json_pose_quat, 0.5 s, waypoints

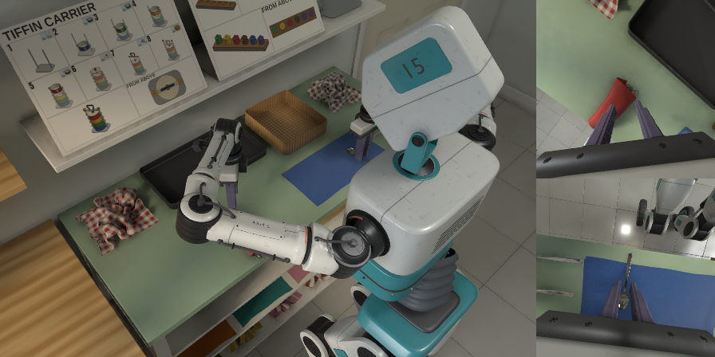R 392 -283 808, 0 0 -100, 1 100 0, 20. L 475 212 893, 0 0 -100, 73 -69 0, 44. Base. Camera -249 724 1942, 50 -45 -74, -66 -75 0
{"right": {"position": [0.392, -0.283, 0.808], "rotation": [0.001, 0.007, 1.000, 0.002], "gripper": 0.020}, "left": {"position": [0.475, 0.212, 0.893], "rotation": [0.000, 0.918, 0.397, 0.001], "gripper": 0.044}, "base": [0.000, 0.000, 0.000]}

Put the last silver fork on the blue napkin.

{"right": {"position": [0.388, -0.301, 0.845], "rotation": [0.001, 0.077, 0.997, 0.001], "gripper": 0.024}}
